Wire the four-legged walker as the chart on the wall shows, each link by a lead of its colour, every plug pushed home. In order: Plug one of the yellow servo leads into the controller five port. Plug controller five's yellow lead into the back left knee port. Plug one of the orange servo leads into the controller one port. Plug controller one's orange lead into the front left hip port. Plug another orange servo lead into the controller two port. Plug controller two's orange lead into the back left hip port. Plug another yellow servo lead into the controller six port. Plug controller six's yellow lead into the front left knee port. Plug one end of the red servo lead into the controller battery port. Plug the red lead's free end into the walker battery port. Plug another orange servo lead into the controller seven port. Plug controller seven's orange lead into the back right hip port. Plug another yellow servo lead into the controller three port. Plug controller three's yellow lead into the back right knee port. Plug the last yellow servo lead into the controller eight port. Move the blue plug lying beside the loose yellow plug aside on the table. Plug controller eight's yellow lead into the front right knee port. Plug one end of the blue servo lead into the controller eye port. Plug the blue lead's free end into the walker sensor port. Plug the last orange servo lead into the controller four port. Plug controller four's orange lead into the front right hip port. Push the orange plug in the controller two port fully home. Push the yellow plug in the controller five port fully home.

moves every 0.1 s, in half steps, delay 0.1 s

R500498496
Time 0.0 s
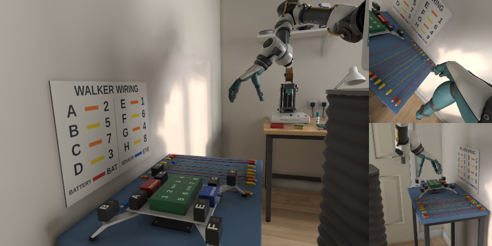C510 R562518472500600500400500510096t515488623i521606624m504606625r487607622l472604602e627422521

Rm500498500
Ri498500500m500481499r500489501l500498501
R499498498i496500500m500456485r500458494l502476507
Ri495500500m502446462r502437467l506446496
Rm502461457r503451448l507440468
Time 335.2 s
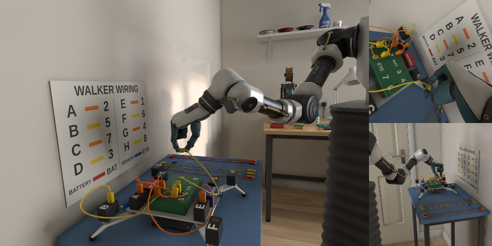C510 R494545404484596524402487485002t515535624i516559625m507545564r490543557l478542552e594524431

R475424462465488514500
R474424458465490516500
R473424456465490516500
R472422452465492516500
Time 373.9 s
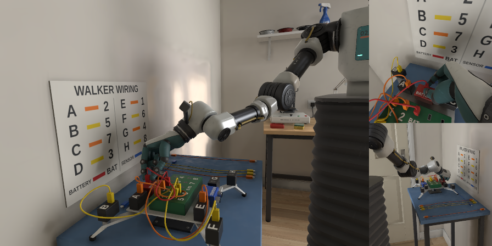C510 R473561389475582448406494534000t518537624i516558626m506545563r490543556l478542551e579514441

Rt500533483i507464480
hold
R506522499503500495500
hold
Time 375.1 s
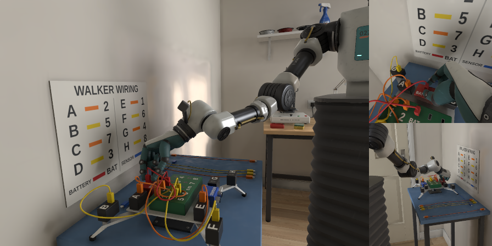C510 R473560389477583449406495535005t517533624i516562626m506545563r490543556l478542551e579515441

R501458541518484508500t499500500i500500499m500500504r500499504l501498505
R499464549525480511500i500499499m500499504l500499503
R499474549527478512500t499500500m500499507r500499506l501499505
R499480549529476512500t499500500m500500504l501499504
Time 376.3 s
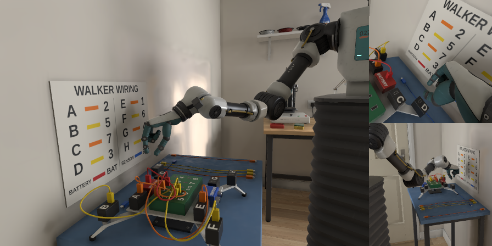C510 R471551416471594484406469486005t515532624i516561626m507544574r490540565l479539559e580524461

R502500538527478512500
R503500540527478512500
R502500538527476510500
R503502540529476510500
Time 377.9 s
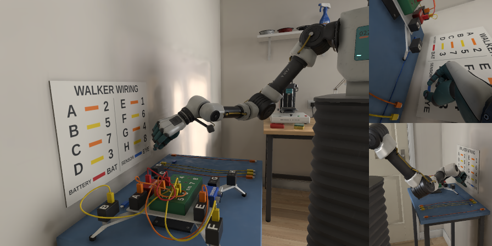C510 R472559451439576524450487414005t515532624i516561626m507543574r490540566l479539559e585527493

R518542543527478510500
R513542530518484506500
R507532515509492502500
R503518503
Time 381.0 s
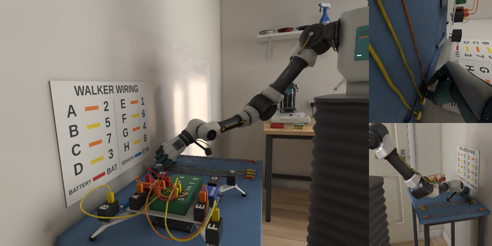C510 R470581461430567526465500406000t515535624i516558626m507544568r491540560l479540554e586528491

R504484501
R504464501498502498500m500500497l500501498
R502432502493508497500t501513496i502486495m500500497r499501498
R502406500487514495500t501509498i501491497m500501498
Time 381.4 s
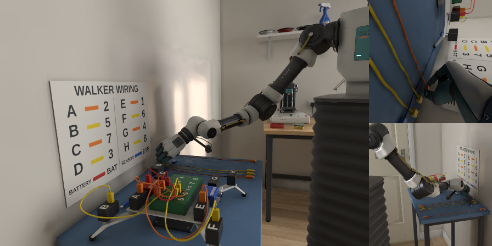C510 R471578461432568526463499407001t515535624i516557626m507544565r491541557l479540552e586528493

R502390500482518492500t501507498i501493497r499502499l500501499
R502386500477520491500l500501500
R504386499475522491500t501509497i501492497
R503386497475524489500t501508498i501493498m500500501r500500501
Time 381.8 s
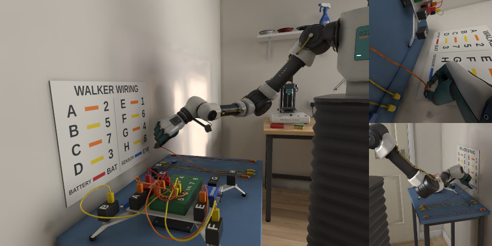C510 R471557461439575525451489413002t515534624i516558625m507545563r490543556l478542552e584524501

R503386495475526489500
R504386491473526490500i501492498
R506392489473526490500
R506396482473526488500
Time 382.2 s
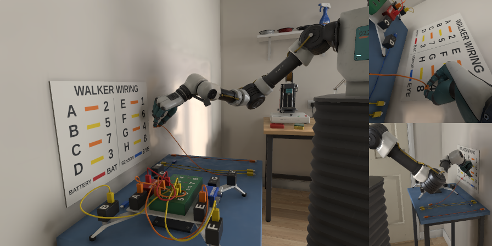C510 R472535460449584520436478427002t515535624i516558626m507545564r490542557l478542552e579517507

R508404474473526488500
R512416461473526490500
R516438443473528490500
R519464428473526488500
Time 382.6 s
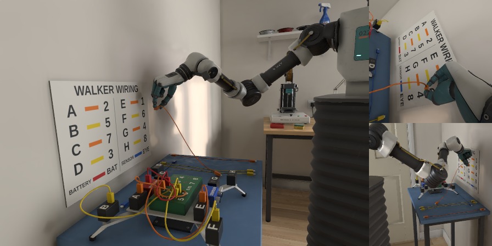C510 R474517453459590512422471445002t515535624i516558626m507545564r490542557l478542552e573512504

R519490420473526488500
R519508420473526488500
R522520421473526490500
R522522425473526490500
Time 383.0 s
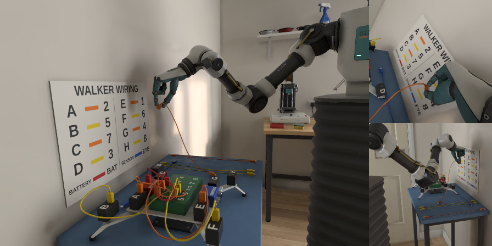C510 R478517435469595499410470469002t515535624i516558626m507545564r490542557l478542552e574520479

R524526425473526490500
R524524425473526490500
R524524425473526490500
R524522425473524490500
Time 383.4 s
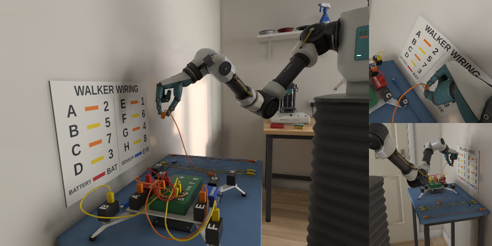C510 R483523420475596485404474492002t515535624i516558626m507545564r490542557l478542552e579523463

R526522425471524490500
R530524422471526488500
R529526420473526488500
R531526417473524490500
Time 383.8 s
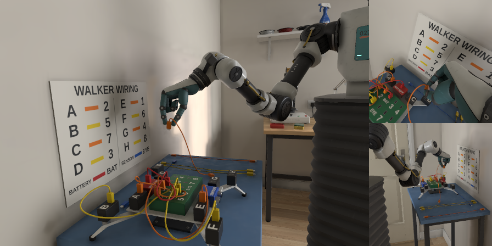C510 R488529403479593471403482514002t515535624i516558626m507545564r490542557l478542552e585524450

R532530415471524490500
R535542416471526490500
R533560429473526490500
R530578448475524489500
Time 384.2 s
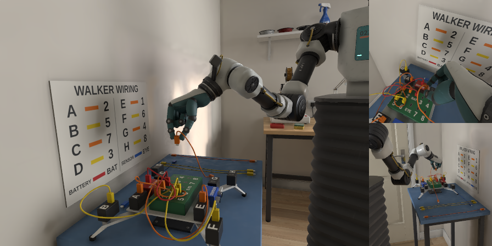C510 R493536388479588458405492531002t515535624i516558626m507545564r490542557l478542552e590524441

R519584485478520493500
R510576510483514496500
R506554519491508498500
R505528511
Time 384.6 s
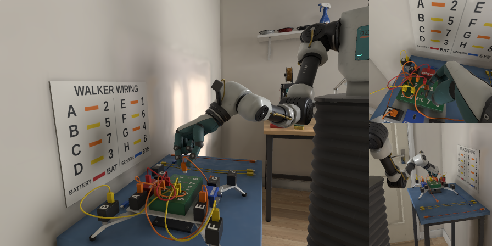C510 R496552385478583449410502543002t515535624i516558626m507545564r490542557l478542552e596527441

R505510503
R504502499500500500500
hold
hold
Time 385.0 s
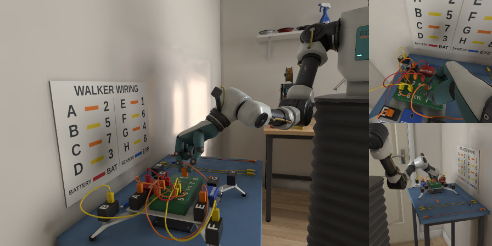C510 R496555385478583449410503543002t515535624i516558626m507545564r490542557l478542552e597529442

hold
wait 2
R500496502
hold
hold
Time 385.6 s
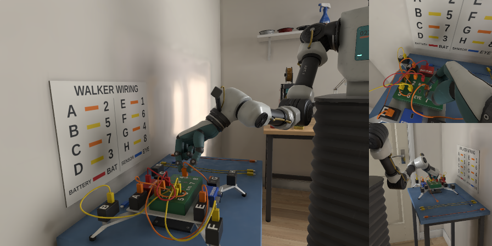C510 R496555386478583449410503543002t515535624i516558626m507545564r490542557l478542552e597528442

hold
R506506499504496507500
R508514498507492515500
R508518500
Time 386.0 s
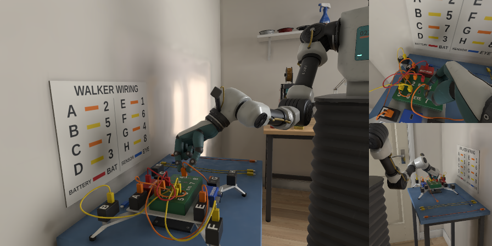C510 R496556386476583450409499542002t515535624i516558626m507545564r490542557l478542552e598530443

R505512503501498506500
R503504505
R506504507
Rt500509497i501491497
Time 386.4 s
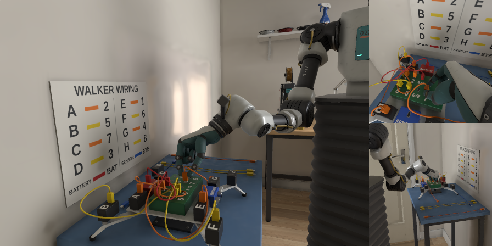C510 R497558386474583450409495540002t516534624i516558626m507545564r490542557l478542552e599531444

Rt500511496i502489496m500500499r500500499
Rt500512496i502487495l500500499
Rt501514496i503486495r500501499
Rt501515495i503485494
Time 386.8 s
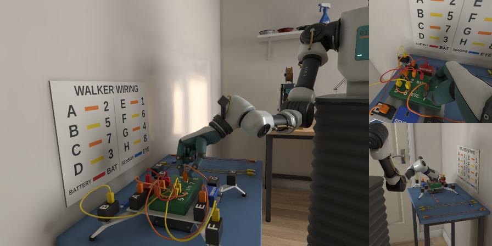C510 R497558387474583450409495540001t516535624i516557626m507545564r490542557l478542552e600531444

Rt502524490i504476489l501500500
Rt503533484i505468483
R502500500500498500500t504533484i506467482
R502504500500492500500
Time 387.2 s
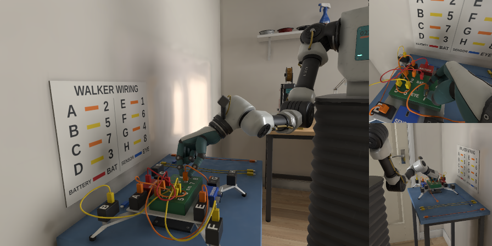C510 R497558387474583450409495540000t515536624i517557625m507545563r490543556l478542551e600531444

R502510502500490498500i506467482
R504514501500490498500
R504518501502490498500
R504522499502492498500
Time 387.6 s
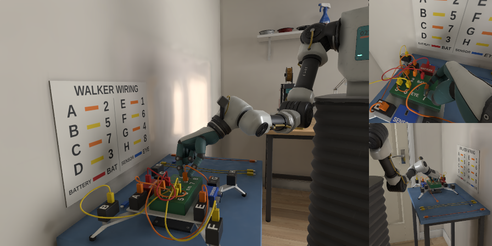C510 R497559387477582448406495535000t516536624i516557625m507545563r490543556l478542551e599531446

R504522499502494498500
R506524499
R506526499
hold
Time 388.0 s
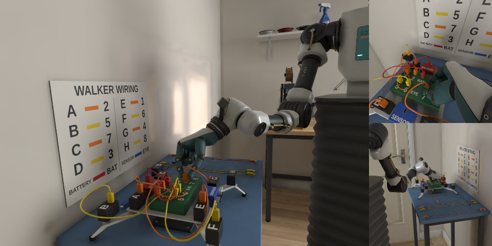C510 R497560387479582447405495531000t517536624i516557625m507545563r490543556l478542551e599532447

hold
R504508499t501525490i505474488
R504500499t500509497i501491497
R503498497t500499500i500501500
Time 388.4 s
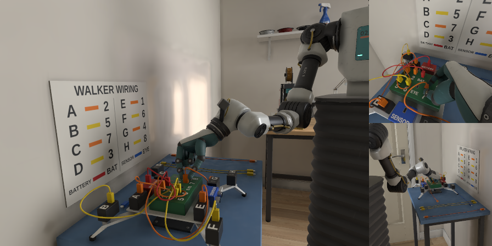C510 R497560387479582447405495531000t517536624i516558626m507545563r490543556l478542551e599532447

R504498499t500497500i500503500
R505488503t500495500i500504500
R505474511504500499500t499495500i499505499m500500502r500498503l501498502
R506460527514498497500t499497500m500499507r500499503l501498505
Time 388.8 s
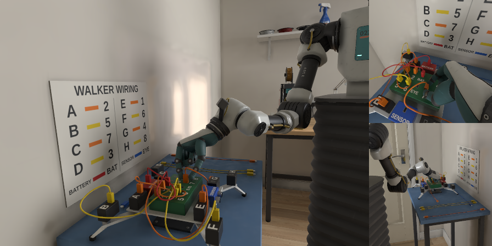C510 R497559387480583448405496531006t517532624i516562626m507545563r490543556l478542551e599532447

R509460541527496494500i500502500m499500505r500498506l501498505
R510468547535496490500t499500500m499500503r500500504l500499502
R510480547539496489500i500499500m500500502r500500503l500500502
R508490543539496489500m500500502r500500502l500500502
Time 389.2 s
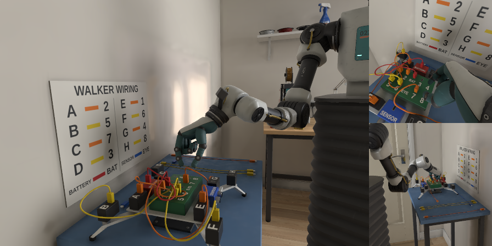C510 R499554395484591461404495528010t516530624i516565625m506544569r490541562l479539556e597531448

R507494541539496491500m500500502r500500502
R509496539537496492500m500500502r500500502l500500502
R511500539537498490500m500500502l500500502
R512502536537498490500m500500502r500499501
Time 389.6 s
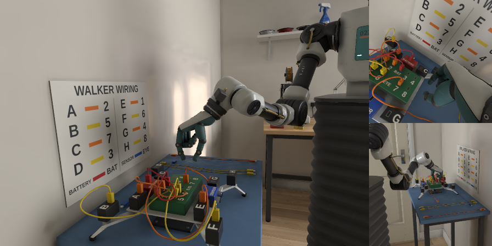C510 R500553404491599486403495524009t515530624i515564625m506544571r490541564l479539558e595529446

R512502536539496491500m500500502r500499501
R512506536539496491500m500500502
R514508536537496492500
R516508533537496490500
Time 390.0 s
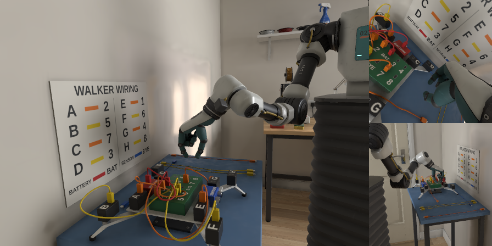C510 R502555414498599515402495521009t515530624i515564625m507543574r490540566l478539560e593527444

R518510535537496492500
R521512532537496492500
R527516531537496492500
R537518527537496492500
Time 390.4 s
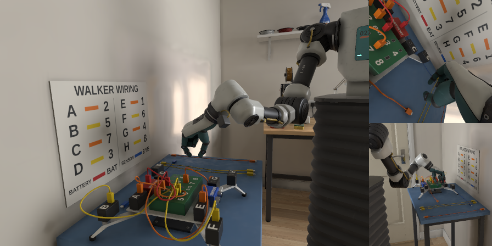C510 R506558422504592540401497517009t515530624i515564625m507543574r490540566l478539560e594527442

R544524521537496492500
R549536508539496491500
R548542495535496492500
R535540492525498494500
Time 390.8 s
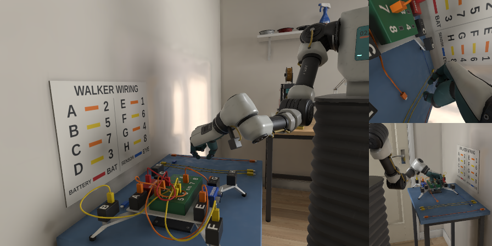C510 R513562426507580560401498513009t515530624i515564625m507543574r490540566l478539560e598529441

R520532496512500497500
R508518498504500499500
hold
hold
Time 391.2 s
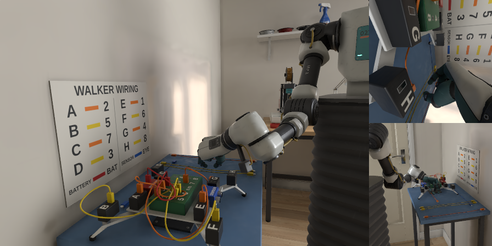C510 R518569425508572569401500513009t515530624i515564625m507543574r490540566l478539560e600528439

hold
R504522507
R503548516
R504554518500500498500
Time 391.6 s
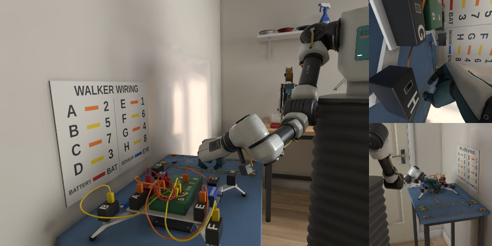C510 R518574427508572569401500512009t515530624i515564625m507543574r490540566l478539560e600529440

R503540512
R504528507
R505518505
hold
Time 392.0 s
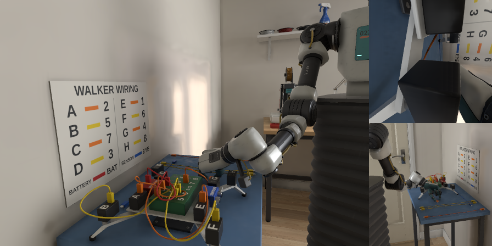C510 R518581429509572569401501512009t515530624i515564625m507543574r490540566l478539560e600529440

R502500502
Rt500502500i500498500
Rt501507499i501493499m500500497r500500498l501500498
Rt501510497i501490497r500500497
Rt501513496i502486495m500500497r500500497l501500497
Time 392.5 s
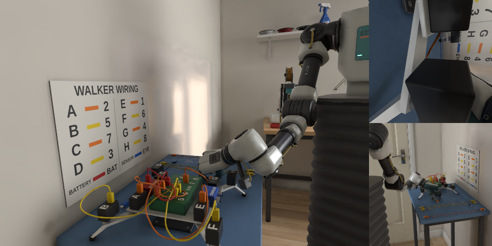C510 R518581429509572569401500512006t515532624i515563625m507543573r490540565l479539559e600529441

Rt501511497i502487496m500500497r500500497
Rm500500497r500500497l501500497
Ri502489497m500500497r500500497
Rt502512496i502488496m500500497r500500497l500500498
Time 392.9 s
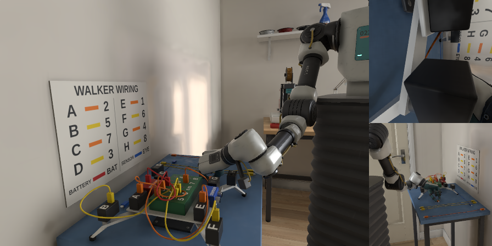C510 R518581429509572569401500512001t515536623i516559624m507544569r490540561l479539556e600529441

Rm500500497r500501497l500500498
hold
R504496501i502487496m500500497r500501498l500501498
R503484497
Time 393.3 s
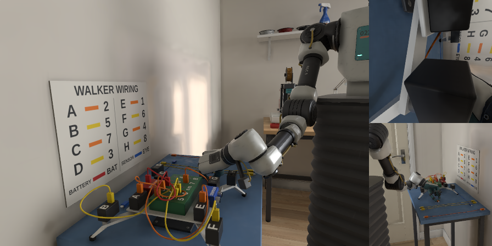C510 R518581429509572569401500512000t515536623i516559625m507544566r490541558l479539553e600529441

R501468494498500500500t501510497i501490497m500501498r499501499
R493438479493500504500t501505499i501495498r499501499l500501499
R486414464486500503500t501504499i501496498r499502499
R480400449480496504500i501496499r500501500l500501500
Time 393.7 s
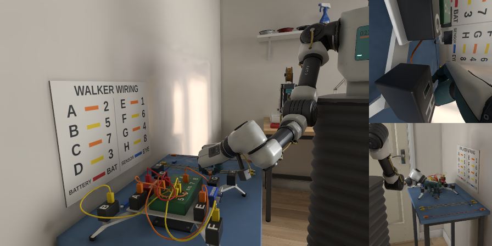C510 R517574426508574566401500512002t515535624i516559625m507545563r490542556l478541551e601529440

R477400444477494505500m500500501
R476400440473494506500r500500501
R474402438471492506500
R474406438469490509500
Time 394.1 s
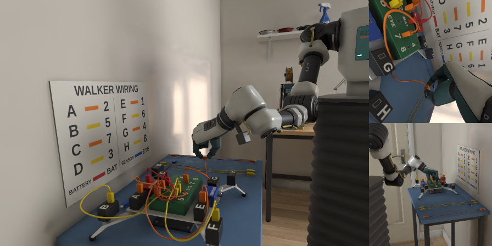C510 R511553412502586550400498508002t515535624i516559625m507545564r490543557l478541552e597524434

R472408439468488511500
R472408437466488512500
R472412437466490512500
R469412435464492512500
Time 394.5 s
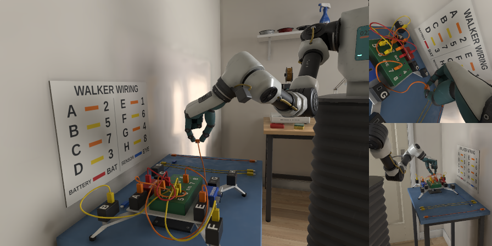C510 R504535399492595529400491501002t515535624i516559625m507545564r490543557l478541552e593518429

R467412436464492514500
R465412434466494514500
R463416436468498513500t501506498i500494498
R461416435468502511500t501506499
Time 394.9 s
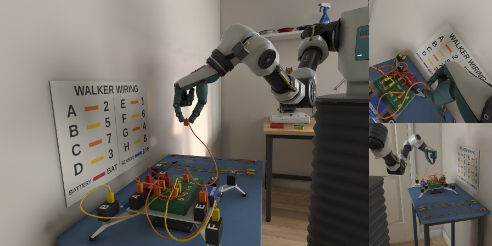C510 R496519384483598506402483501002t515535623i516559625m507545564r490543557l478541552e588509424

R458418438469504509500t501507498i501493498
R452420441471506508500t501509498i501492498r500500499
R448430448473508506500t501510497i501490497m500500499
R444444461477510505500t502511496i502489496
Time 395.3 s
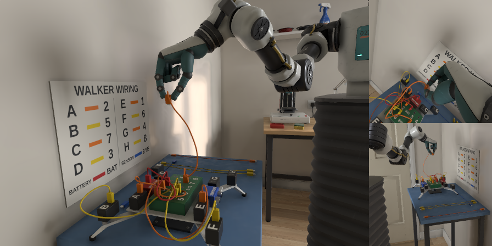C510 R486504371477596487403478509001t515536624i516559625m507545564r490543557l478541552e581494420

R442462480480510502500t502513495i502487495
R442498515480512500500r500501499
R445532549479514498500l500500499
R462566570477516497500
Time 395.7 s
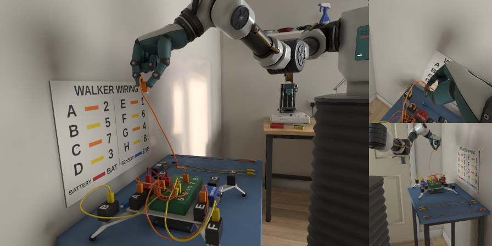C510 R475501371476594476404480518001t516536623i516559625m507545563r490543556l478541551e576484420

R483580573477516497500t501509497i501492497
R503590569478516495500t501504499i501496499
R512594565478514495500r500500501l501500501
R519598557480512494500m500500501r500499501
